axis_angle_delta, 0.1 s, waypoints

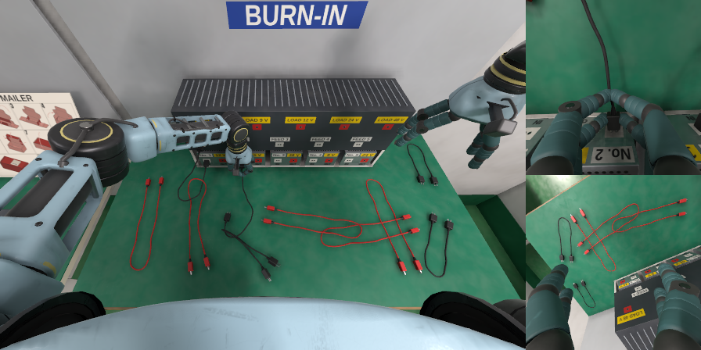R 392 -350 349, 0 0 -100, 42 91 0, 112, tips 19 -66 131, 19 66 131, -19 66 131, -19 -66 131. L 541 77 50, 6 1 -100, 4 100 1, 0, tips 19 2 130, 19 -7 131, -19 -13 130, -19 14 130. Base. Head 0 57. Camera 123 -2 650, 55 0 -84, 0 -100 0

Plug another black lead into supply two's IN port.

right position: 0.1 0.1 0.0; rotation: 0.08 0.70 -0.71 0.2; thumb: 0.0 0.0 0.0; index: 0.0 0.0 0.0; middle: 0.0 0.0 0.0; ring: 0.0 0.0 0.0
left position: 1.3 0.0 0.2; rotation: 0.03 -1.00 0.00 2.2; thumb: -0.1 -3.8 -3.7; index: 0.0 4.9 -6.5; middle: 0.0 5.1 -5.8; ring: 0.0 -5.1 -5.7
base: 0.0 -0.1 0.0
head: -0.2 -0.3
